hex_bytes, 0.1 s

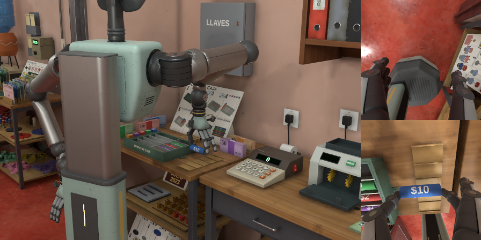R 82 642 1891, 0 100 0, 66 0 -75, 81, tips 0 -51 145, 23 84 142, 0 48 147, -23 79 145. L -520 944 1834, 0 100 0, 68 0 74, 126, tips 0 76 145, 23 -74 147, 0 -74 147, -23 -74 147. Base. Camera 1518, 0 26 96, 100 0 0

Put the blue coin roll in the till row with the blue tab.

86B6B27C78028007F3792800800800800800800800800800800800800800800800800800800000800800800800800800800800800800800800800800800
